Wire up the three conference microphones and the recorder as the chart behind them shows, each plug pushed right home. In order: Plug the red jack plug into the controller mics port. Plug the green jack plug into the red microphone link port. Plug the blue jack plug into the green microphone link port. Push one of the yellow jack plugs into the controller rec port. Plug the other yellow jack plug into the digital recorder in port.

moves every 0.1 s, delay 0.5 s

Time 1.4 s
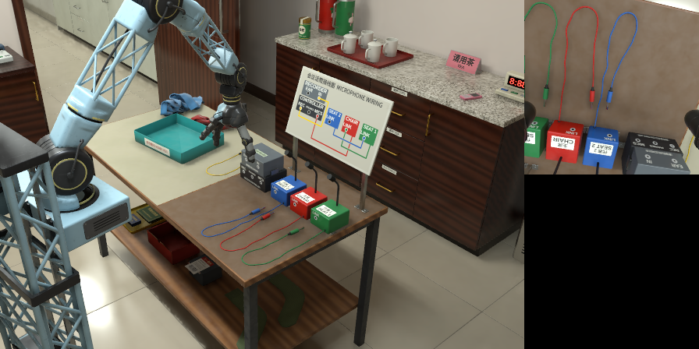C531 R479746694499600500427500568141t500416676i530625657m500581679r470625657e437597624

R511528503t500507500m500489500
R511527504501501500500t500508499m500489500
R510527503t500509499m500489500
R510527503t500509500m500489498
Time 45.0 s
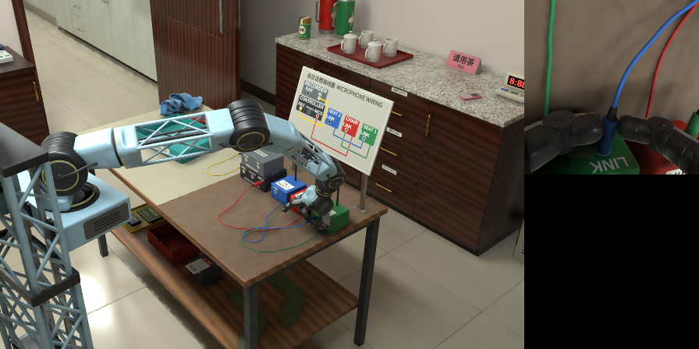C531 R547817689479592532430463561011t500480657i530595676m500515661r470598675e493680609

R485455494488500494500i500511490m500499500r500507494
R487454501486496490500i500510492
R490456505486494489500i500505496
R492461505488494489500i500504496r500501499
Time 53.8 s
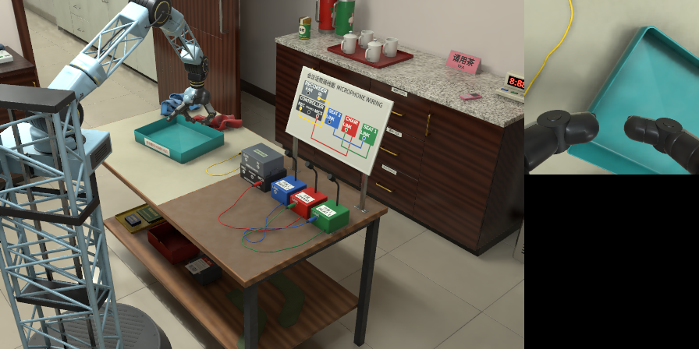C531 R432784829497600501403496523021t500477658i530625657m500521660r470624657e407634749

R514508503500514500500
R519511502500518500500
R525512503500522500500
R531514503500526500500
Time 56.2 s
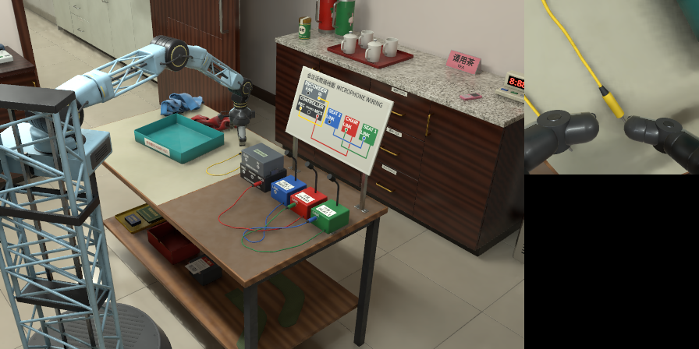C531 R479811837500600503486497599021t500477658i530625657m500521660r470624657e418679759

R500522499501500500500
R501517499
R501512500
R500511500
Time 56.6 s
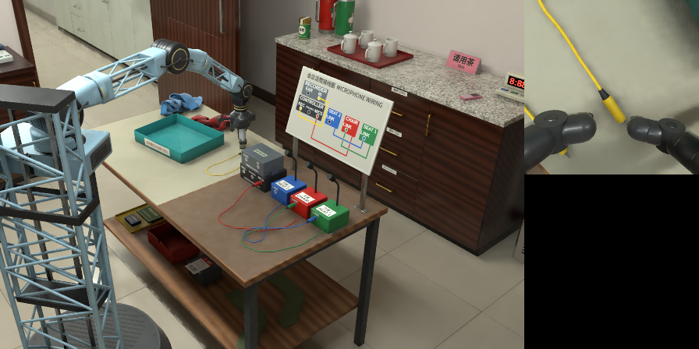C531 R480817837499600503487497599028t500473658i530625657m500525660r470624657e418685759

R500507500
hold
R500502500
hold
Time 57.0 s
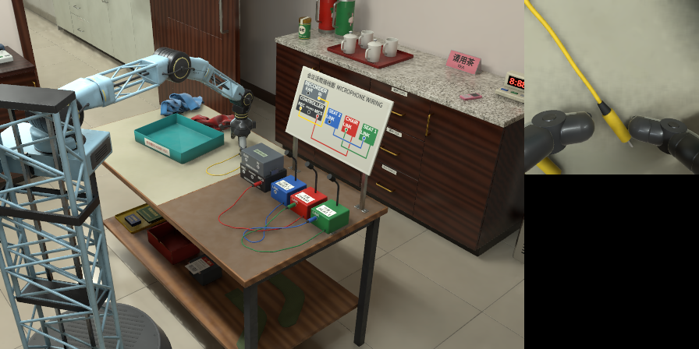C531 R480825837499600504487496599029t500473658i530625657m500525660r470624657e419692759

Rt500499501
Rt500505501m500496500
Rt500506501m500495500
Rt500505501m500495500
Rm500495500
Rt500502501m500495500
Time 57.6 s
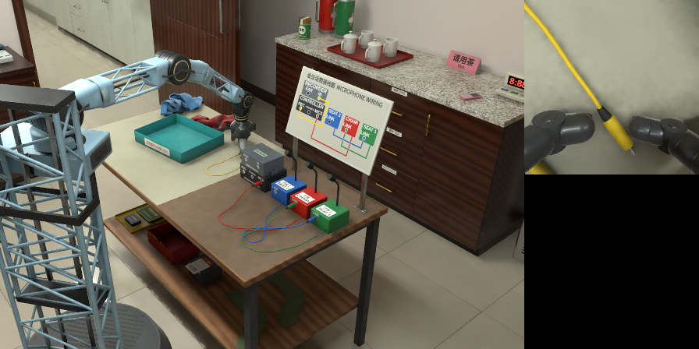C531 R480826836500600503487496599029t500473657i530625657m500525660r470624657e419693759

Rm500495500
Rt500503501m500495500
Rt500504501m500495500
Rt500502499i500499501m500495497
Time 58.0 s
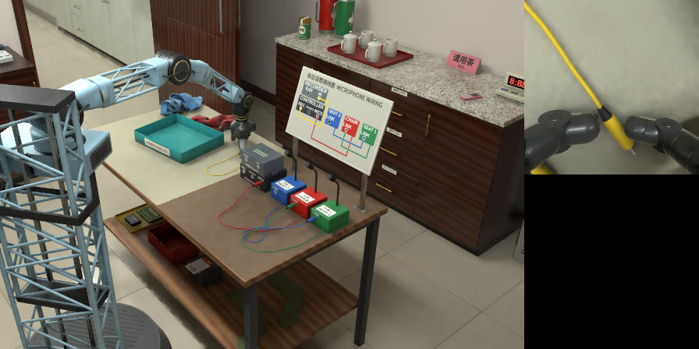C531 R480826836500600503487497599018t500478657i530625657m500520660r470624657e419693759

Rt500508495i500494505m500485491r500494505
Rt500514491i500493506m500477484r500493506
Rt500514491i500492506m500478485r500492506
R500496500t500516492i500492506m500477486r500492506
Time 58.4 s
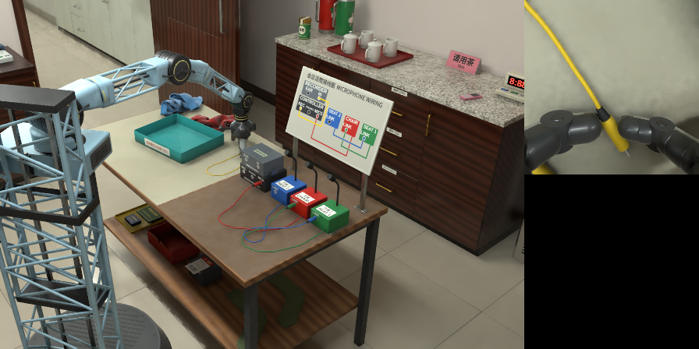C531 R480826836500600504487496599011t500480658i530625657m500515661r470624657e419693759

R500489500i500492506r500492506
R501480497i500492505r500492505
R501474490500499500500i500492505m500476484r500492505
R501472480500497500500i500492505r500492505
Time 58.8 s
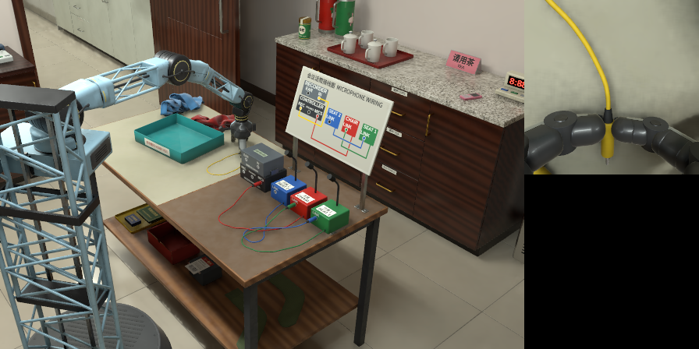C531 R480826837499600504487496599004t500483656i530618662m500510657r470618662e419693759

R497473467500496500500i500492505r500492505
R489476457500494500500i500492505r500492504
R479478454501493501500i500494503r500493504
R472483454500492501500r500494503
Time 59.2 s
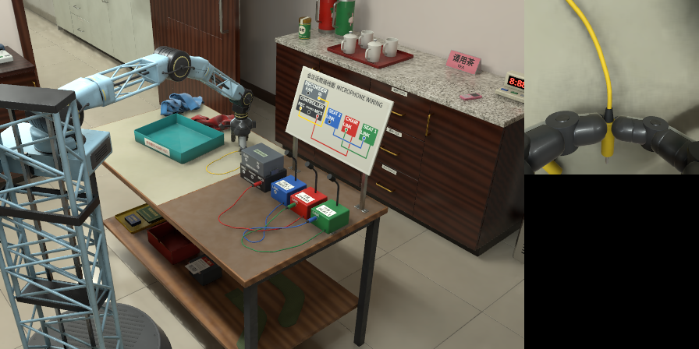C531 R480820835500600504486496599003t500484657i530608669m500510659r470608669e419685759

R468487454500491501500
R467492453500490501500i500498501
R468495452500489501500
R473499449500489501500
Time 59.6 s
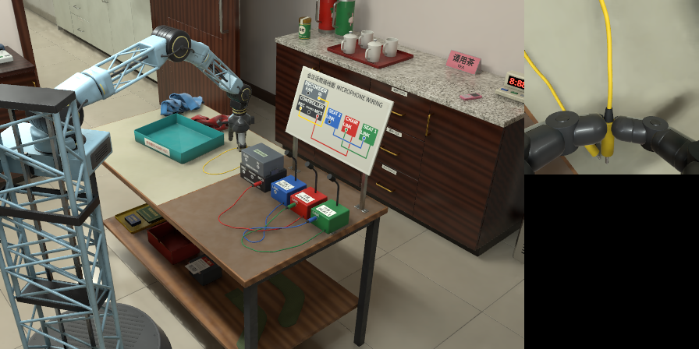C531 R476810820500600505479495598003t500484657i530599675m500510659r470599675e421662752

R479503448500488501500
R489508445500487501500
R499512445500485501500
R510515448501486502500e529503466
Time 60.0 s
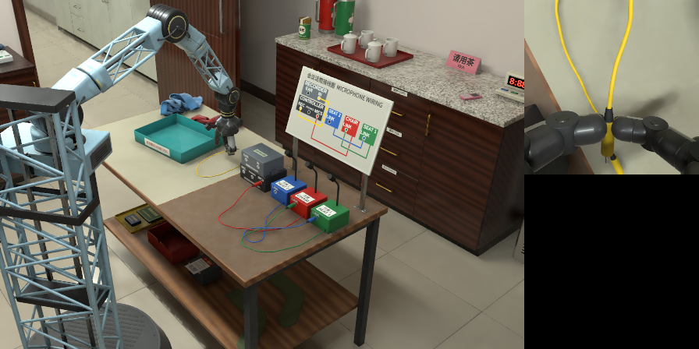C531 R464806801499600506466494594003t500484657i530596676m500510659r470595676e421644743

R519516454501487502500e530509466
R524515468500490501500e527514472
R525515484500494501500e521518483
R522512499500497500500e514517493
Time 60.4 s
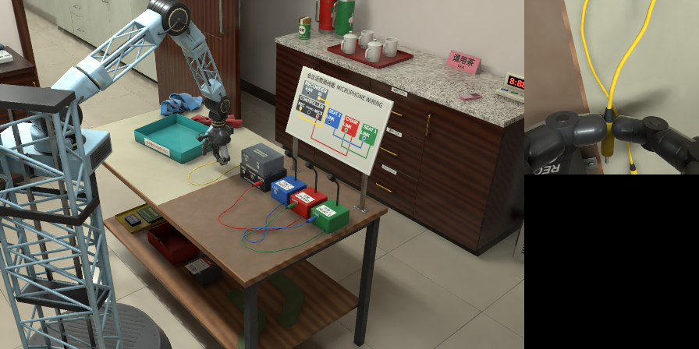C531 R458809780497600507449493586003t500484657i530596676m500510659r470595676e427638732

R518509507500499500500e508515500
R511505508
R506502504
hold
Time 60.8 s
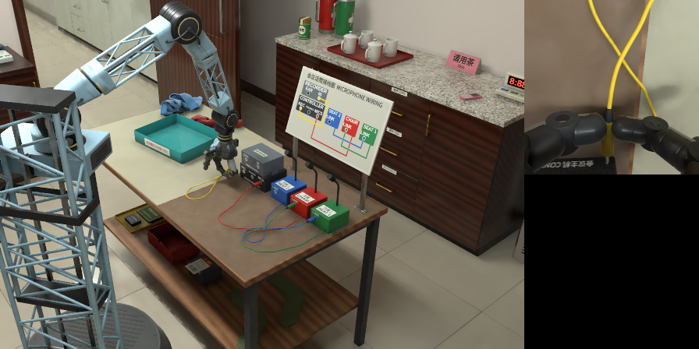C531 R466815766494600507437491577003t500484657i530596676m500510659r470595676e438642721

hold
hold
R501499504500501500500
R502499508500502500500
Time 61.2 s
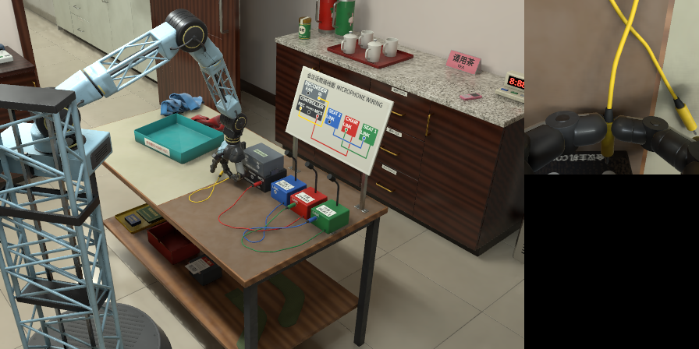C531 R472818769494600507437491577003t500484657i530596676m500510659r470595676e440647721

R503499508
R504500506
R505500504
R505500504
R504499504501500498500
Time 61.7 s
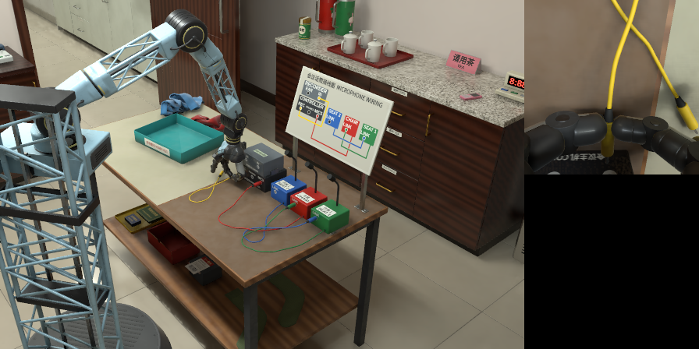C531 R472817769494600507437491577003t500484657i530596676m500510659r470595676e440647721

R504499503503500497500
R503499503504500495500
R504499503505500494500
R504498504
